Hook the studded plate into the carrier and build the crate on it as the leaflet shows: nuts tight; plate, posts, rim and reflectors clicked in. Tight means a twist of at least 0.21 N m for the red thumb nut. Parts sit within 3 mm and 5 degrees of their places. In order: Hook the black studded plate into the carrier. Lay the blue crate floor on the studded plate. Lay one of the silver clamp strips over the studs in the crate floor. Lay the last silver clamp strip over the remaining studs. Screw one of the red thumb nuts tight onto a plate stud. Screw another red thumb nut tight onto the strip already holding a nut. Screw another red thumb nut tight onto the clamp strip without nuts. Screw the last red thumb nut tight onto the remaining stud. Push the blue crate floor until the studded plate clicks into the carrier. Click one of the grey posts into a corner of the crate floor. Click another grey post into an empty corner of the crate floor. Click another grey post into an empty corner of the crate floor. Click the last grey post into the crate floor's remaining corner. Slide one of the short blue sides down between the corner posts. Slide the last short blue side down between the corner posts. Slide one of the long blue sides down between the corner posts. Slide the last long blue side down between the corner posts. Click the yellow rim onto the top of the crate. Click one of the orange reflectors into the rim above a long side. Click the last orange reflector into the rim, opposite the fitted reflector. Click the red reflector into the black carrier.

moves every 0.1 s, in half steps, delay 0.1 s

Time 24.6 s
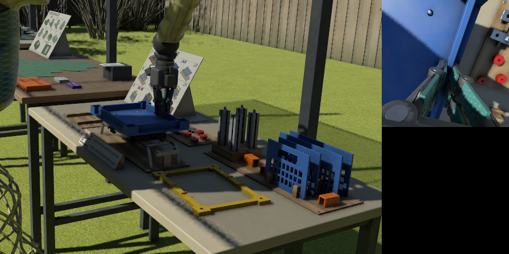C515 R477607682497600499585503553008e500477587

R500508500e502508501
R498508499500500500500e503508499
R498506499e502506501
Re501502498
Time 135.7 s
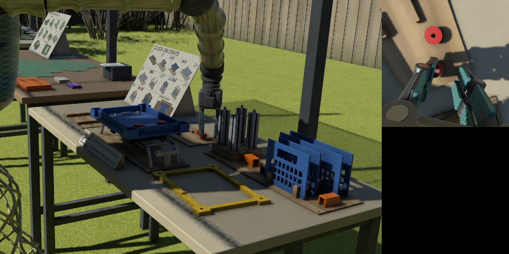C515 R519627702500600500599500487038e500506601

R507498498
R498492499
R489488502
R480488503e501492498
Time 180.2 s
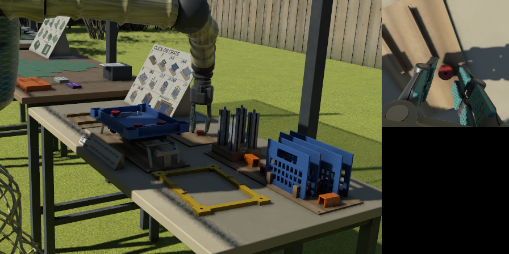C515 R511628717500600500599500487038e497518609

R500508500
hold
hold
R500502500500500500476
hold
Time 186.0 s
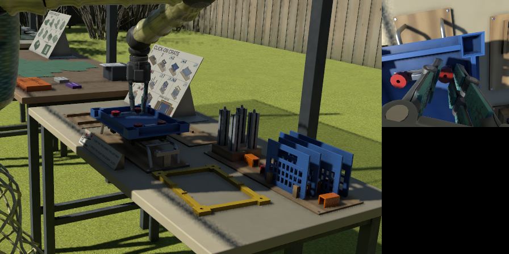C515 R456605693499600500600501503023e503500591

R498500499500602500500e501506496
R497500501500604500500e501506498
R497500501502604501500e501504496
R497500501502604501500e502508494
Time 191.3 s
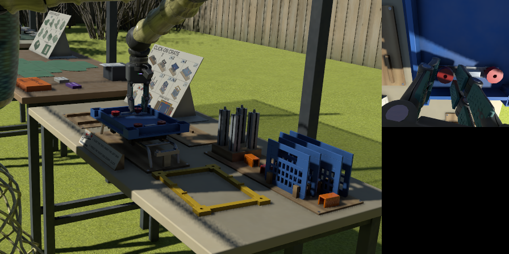C515 R456605693499600501404499472031e502496592

R499500502500542500488e499500504
R499500502500584500500e499500502
R500500500500598500500e500504500
R500498500500600500500e501504498
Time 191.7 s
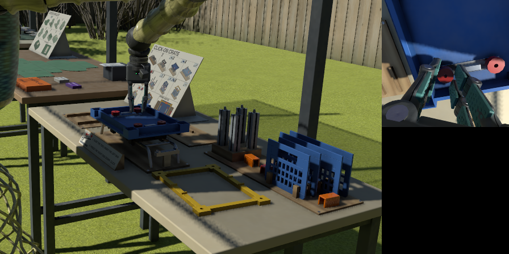C515 R456605693499600501400499503024e502496593

R500498500500600500500e500504500
R499498502502600501494e501504498
R499498502502600501500e501504498
R499498502500600500500e500506500
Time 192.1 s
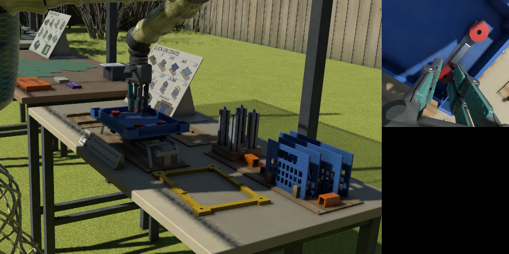C515 R456605693499600501430499571023e502497592

R499498502500600500500e501506498
R499498502502598501500e501508498
R499498502502598501500e501506498
R499498502502600501500e501506498
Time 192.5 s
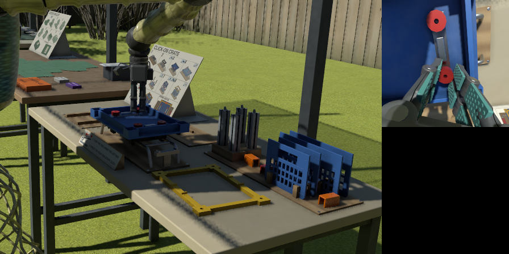C515 R456605693499600500497500600023e502499592

R499498502503600499500e501508498
R499498502501598498500e501508498
R499498502502598501500
R499498502502600501500e501506496
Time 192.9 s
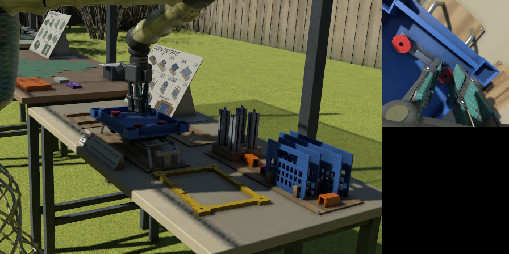C515 R456605693499600500567501575023e503500592

R499498502500600500500e501510498
R499498502500598500500e503508497
R499498502503598499500e501508496
R499498502503600499500e502508494
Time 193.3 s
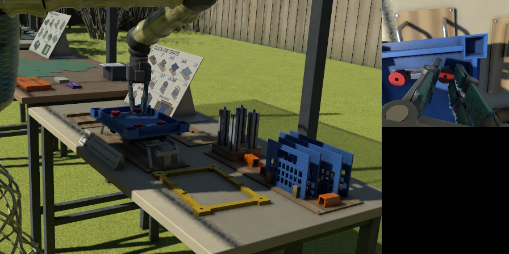C515 R456605693499600500600501509023e503502591

R499498502502600501500
R499498502500600500500e501506498
R499498502500600500500
R499498502502600501500e502508494
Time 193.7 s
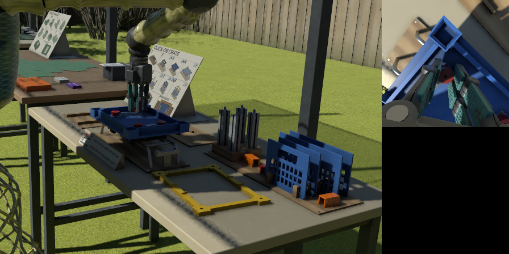C515 R456605693499600500579501438023e503503590

R499498502502598501500e500512494
R499498502502598501500e502510494
R499498502502600501500e500512494
R499498502502600501500e502510494
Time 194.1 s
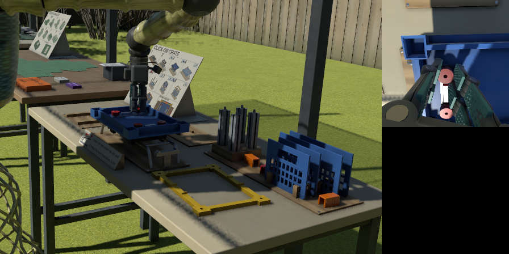C515 R456605693499600500515501401023e503505590

R499498502502600501500
R499498502500600500500e499508497
R499498502500586500500
R499498502502550501500
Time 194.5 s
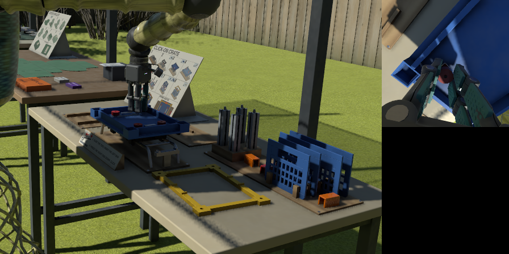C515 R456605693499600501443500418023e503507589

hold
hold
R497498503500498500510
R497498503500492500508e502506501
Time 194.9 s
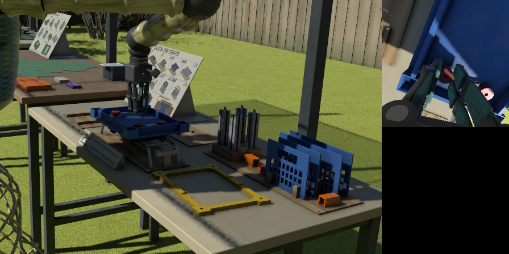C515 R456605693498600501426499433023e504507588

R497498501501458498500e500502500
R500502500500420500500
R500502500500402500500e501492504
R500500500500402500500
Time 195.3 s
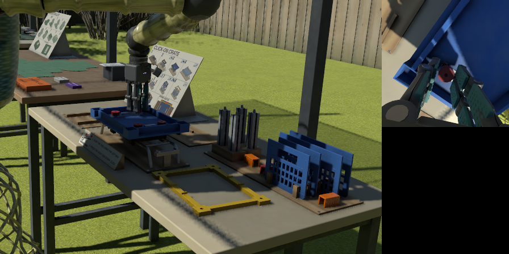C515 R456605693499600501451500413031e503506589

R498500499500402500500e499494502
R498500499500400500500
R501498498498400499500e499492504
R502498501501400498500e499492504
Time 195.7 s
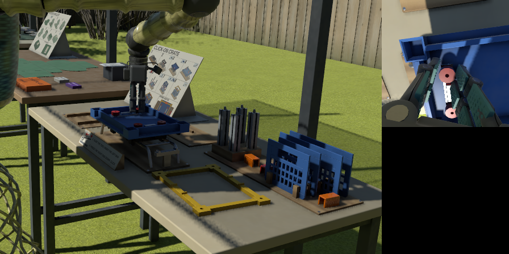C515 R455605693498600501523501403031e503505590

R498500499500402500500e499494504
R500498500500402500500e499492504
R500500500498402499500e498494506
R500500500498400499500e500492506
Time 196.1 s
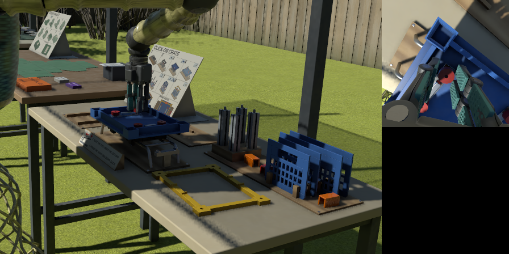C515 R456605693498600501584502445031e503503590

R499500502500400500500e499492504
R499498502500402500500e499490504
R499502497500400500500e500496500
R503500499500400500500e499492502
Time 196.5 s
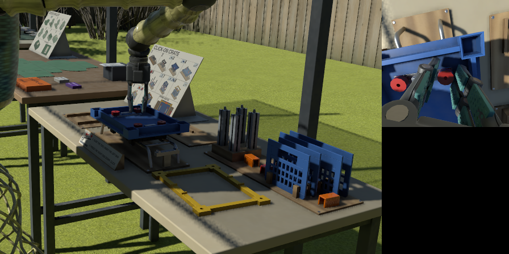C515 R455605693499600500598501517031e503502591

R500502500500402500500e499494502
R497498501500402500500e499494502
R499498502501400498500e499492502
R500500500501400498500e499494502
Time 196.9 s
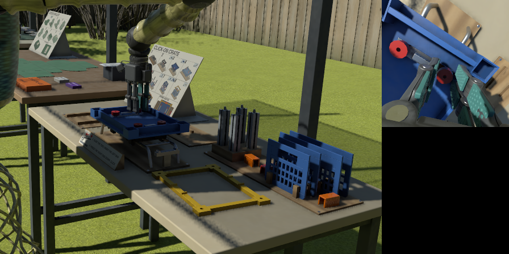C515 R456605693499600500560500580031e503500592

R500500500498402499500e499494502
R500500500498402499500e499494502
R498500499500400500500e500496500
R500498500500400500500e501492498
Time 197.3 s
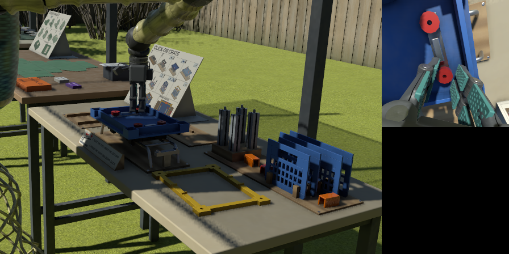C515 R456605693499600500489500599031e502499592

R500500500500400500500e500494500
R499500502500402500500e500496500
R500498500498402499500e500494500
R498500499498400499500e500496500
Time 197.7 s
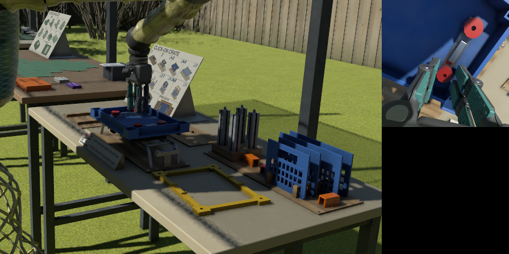C515 R456605693499600501424498564031e502497592

R500500500500400500500
R500500500500402500500e500494500
R499498502500414500500e501502498
R500500500500452500500
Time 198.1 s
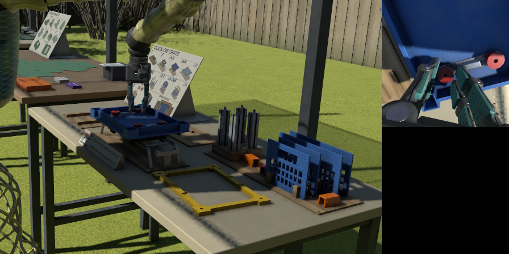C515 R456605693499600501400499494031e502496593

R500500500500484500500
R499498502500498500500
hold
R500500500
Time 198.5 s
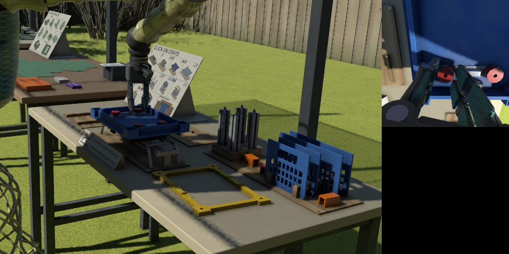C515 R456605693499600501404499472031e502496593

hold
hold
R498500499
hold
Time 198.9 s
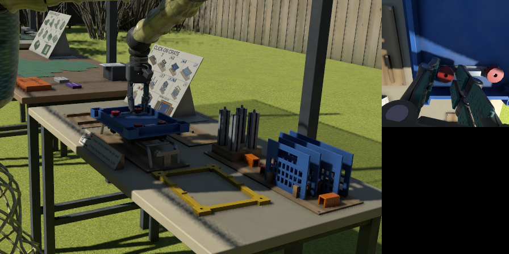C515 R456605693499600501404499473031e502496593

R500500500
hold
R500500500500502500488
R500500500500530500500
R500500500500570500500e501504496
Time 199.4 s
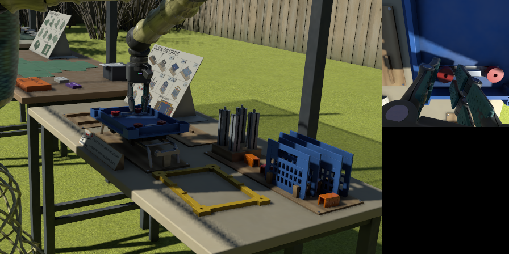C515 R456605693499600501403499476025e502496593

R499500502500592500500e501508498
R499500502500598500500e500504500
R499500502500600500494e500502500
R499500502502600501500e501506498
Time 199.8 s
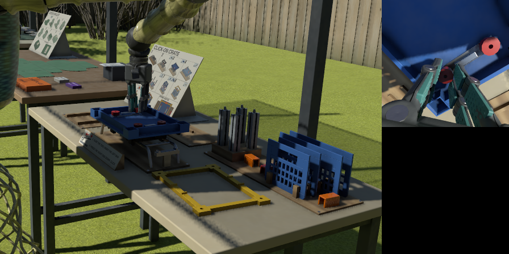C515 R456605693499600501410499543024e502497593

R499500502502600501500e501508498
R499500502500600500500e500504500
R499500502500600500500e500508500
R499500502502600501500e501508498
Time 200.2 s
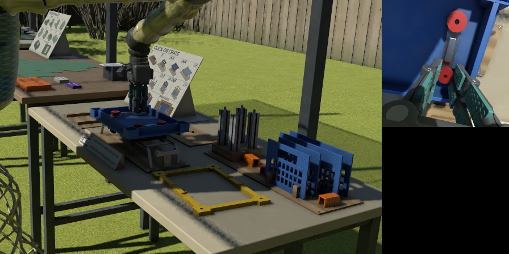C515 R456605693499600500464499593023e502498593

R499500502503598499500e500506500
R499500502501598498500e503508499
R499500502502598501500
R499500502502600501500e502506494
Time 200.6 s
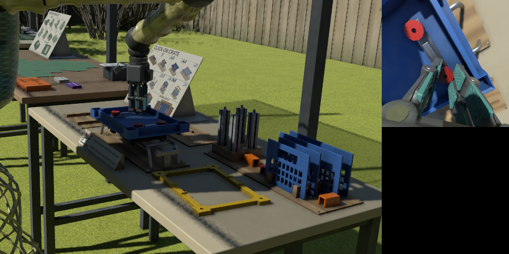C515 R456605693500600500538500593023e502500592

R499500502500600500500e501510498
R499498502502600501500e502508494
R499498502502600501500e499506496
R499498502500600500500e501506496
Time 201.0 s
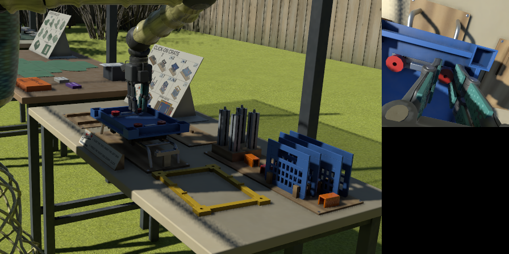C515 R456605693499600500591501541023e503501591

R499498502500600500500e501508496
R499498502500598500500e501508498
R497498501502598501500
R497498501502600501500e502506494
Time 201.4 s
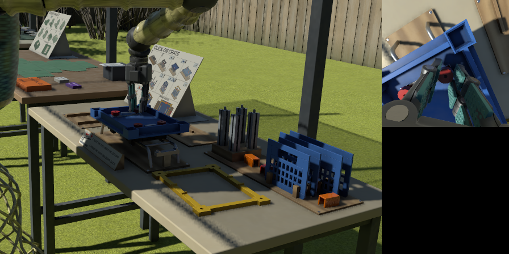C515 R456605693499600500595501468023e503503591

R497498501500600500500e501510496
R497498501500600500500e501512496
R497498501500598500500
R497498501502598501500e499506496
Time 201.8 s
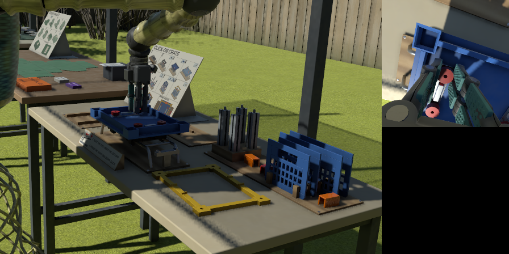C515 R456605693499600500547501411023e503505590

R497498501502598501500e502512494
R497498501502600501500e500514494
R497498501502600501500e501510496
R497498503502600501500e502514494
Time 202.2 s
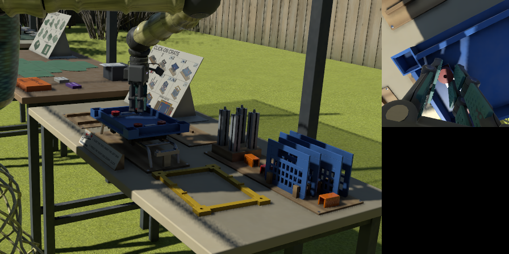C515 R456605693499600501474500404023e503506589

R497498503502594501500
R497498503502560501500e501508498
R497498503500522500500
hold
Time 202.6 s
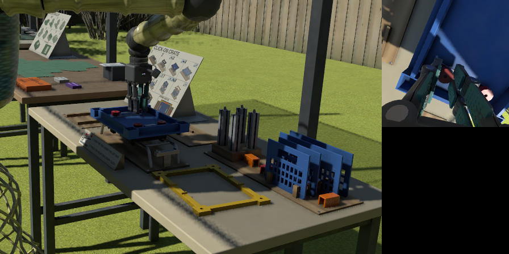C515 R456605693499600501427500432023e504508589

hold
R499500502500500500500
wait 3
R497500501500458500510e500498500
R497498503500418500507
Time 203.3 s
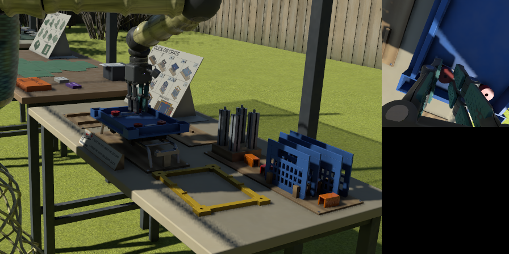C515 R456605693499600501429500430023e504508589

R497498503500402500500e501490504
R497498503500400500500
R497500501500398500500e499490504
R500502500500398500500e500498500
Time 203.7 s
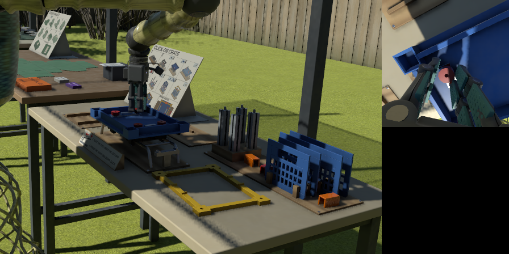C515 R455605693499600501493501400031e503505590

R503498499500400500500e501496498
R504500501500400500500e498490506
R498502499498402499500e498492506
R498498499500400500500
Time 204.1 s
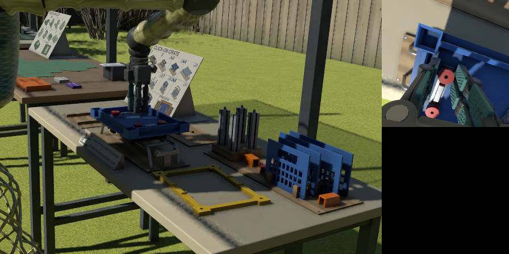C515 R456606693498600500564501423030e503504590

R500496500500400500500e499490504
R500500500500402500500
R500500500500402500500e498494506
R500500500498402499500e499498504
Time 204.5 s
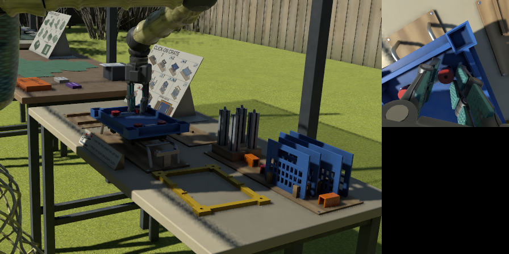C515 R456605693498600501599502488030e503502591

R498500499498402499500
R500498500500400500500e499492504
R500498500500400500500e500496500
R500502500500402500500e499496502
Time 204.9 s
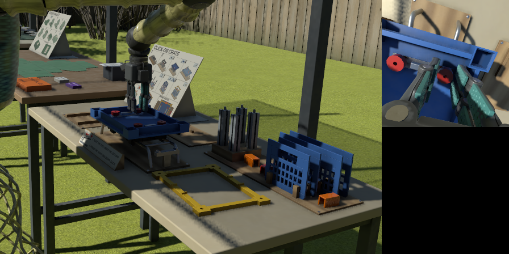C515 R456605693499600500581501559030e503500592

R500502500500402500500e499494504
R500498500500400500500e499490502
R499498502500400500500e499494504
R499500502500400500500e499494504
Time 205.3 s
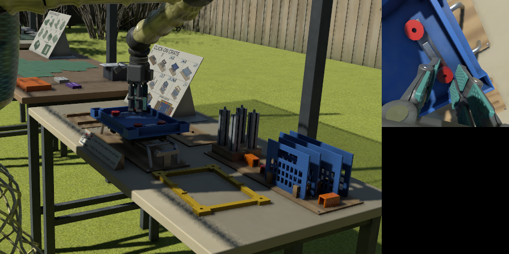C515 R456605693499600500518500598030e502499592

R500500500500402500500e500496500
R500500500500402500500e501496498
R498500499500402500500e501496498
R498500499500400500500e501494498
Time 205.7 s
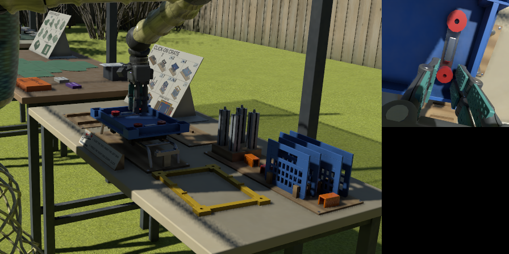C515 R456605693499600501446499584030e502498593

R500498500500400500500e501494498
R500500500500402500500e500494500
R500500500501402498500e500494500
R500500500501400498500e500498500
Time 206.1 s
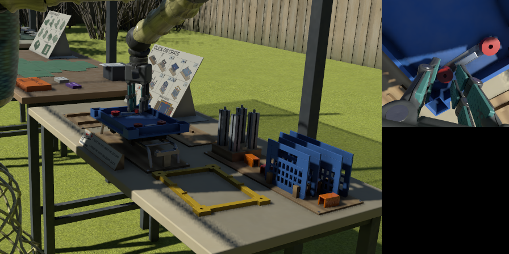C515 R456605693499600501403499525030e502497593

R500500500500410500500
R500500500500448500500
R499498502500482500500
Re501506498
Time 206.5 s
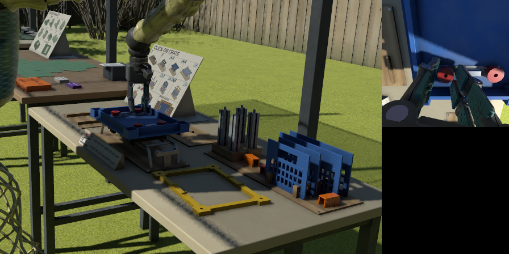C515 R456605693499600502404499473030e502495593

R500500500
hold
R500500500500510500489
R500500500500546500500e500502500
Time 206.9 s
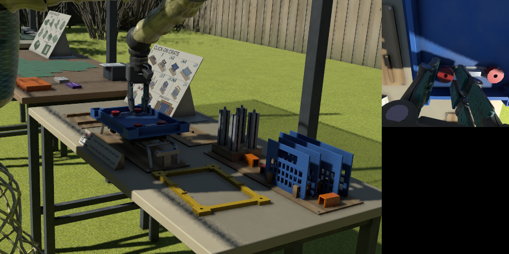C515 R456605693499600502404499473030e502496593

R500498500500582500500e501504498
R499498502500598500500e500504500
R499498502500600500500e500504500
R499498502500598500494
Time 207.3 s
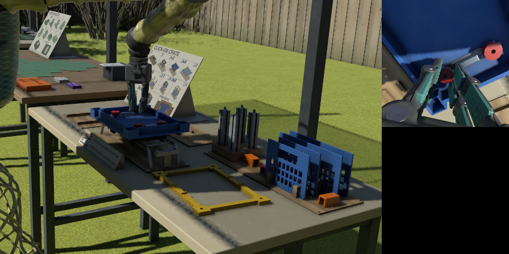C515 R456605693499600501406499533023e502497593

R499498502500600500500e499502502
R499498502502600501500e501508496
R499498502502600501500e501508496
R499498502500598500500e500506500
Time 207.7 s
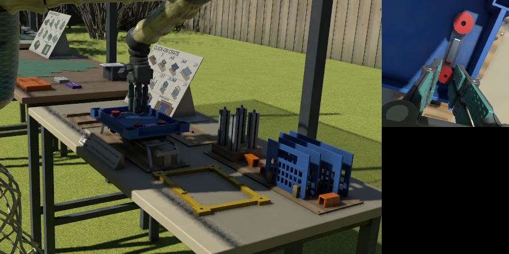C515 R456605693499600501454499589023e502498592

R499498502500598500500e500506500
R499498502500600500500e500506500
R499498502501600498500e500506500
R497498501503598499500
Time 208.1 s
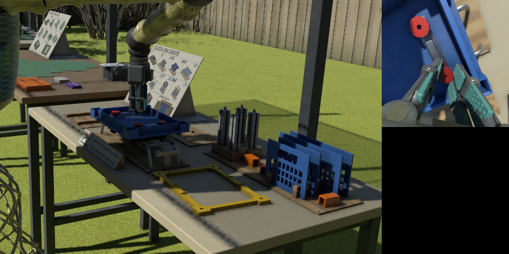C515 R456605693499600500528500596023e502499592

R499498502503600499500e500506500
R499498502500600500500e501508498
R499498502502598501500e501510498
R499498502502598501500e501510498
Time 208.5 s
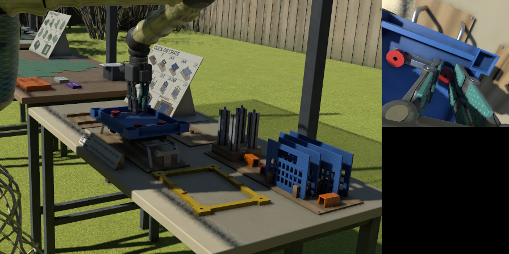C515 R456605693499600500586501551023e502500592

R499498502502600501500e501508498
R499498502502600501500e502506494
R499498502502600501500e502506494
R499498502502600501500e499510496
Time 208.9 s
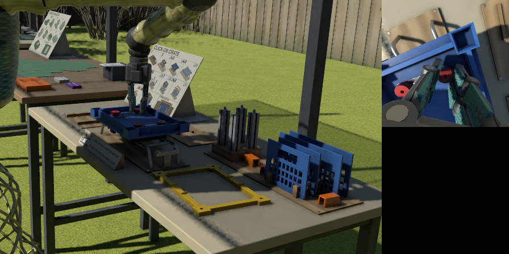C515 R456605693499600500598501478023e503502591

R499498502502600501500e502512494
R497498501502600501500e499510496
R497498501502598501500e501506496
R497498501502598501500e500512494
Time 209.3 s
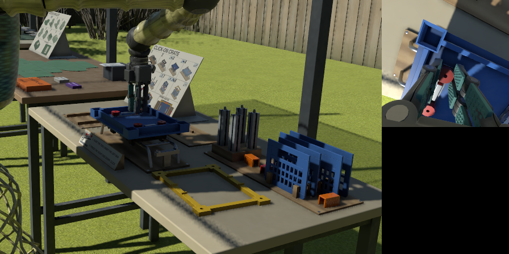C515 R456605693499600500556501417023e503503590

R499498502500600500500e501508496
R499498502502600501500e503514492
R497498503502600501500
R497498503502600501500e499508496
